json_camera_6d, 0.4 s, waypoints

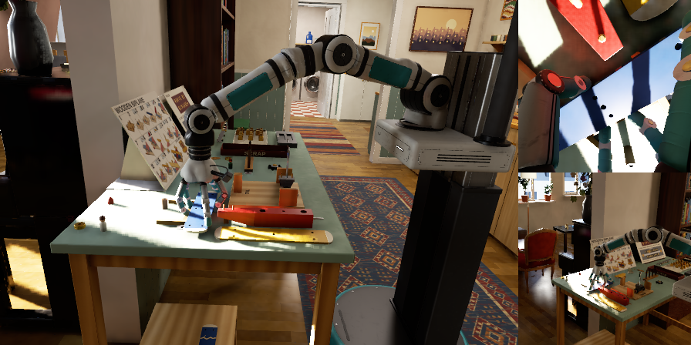R -164 99 996, -4 94 34, -100 -4 -1, 65, tips 0 -41 147, 112 -36 130, 24 33 146, -23 33 147, -110 -35 132. Base. Camera 455, 4 -94 -34
{"arm": {"position": [-0.164, 0.099, 0.996], "rotation": [-0.003, 0.340, -0.940, -0.999, -0.038, -0.010], "gripper": 0.065, "thumb": [0.000, -0.041, 0.147], "index": [0.112, -0.036, 0.130], "middle": [0.024, 0.033, 0.146], "ring": [-0.023, 0.033, 0.147], "little": [-0.110, -0.035, 0.132]}, "base": [0.000, 0.000, 0.000]}

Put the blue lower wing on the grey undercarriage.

{"arm": {"position": [-0.163, 0.093, 0.994], "rotation": [-0.003, 0.340, -0.940, -0.999, -0.038, -0.010], "gripper": 0.062, "thumb": [0.000, -0.039, 0.146], "index": [0.106, -0.035, 0.134], "middle": [0.024, 0.033, 0.146], "ring": [-0.023, 0.030, 0.146], "little": [-0.110, -0.036, 0.132]}, "base": [0.000, 0.000, 0.000]}
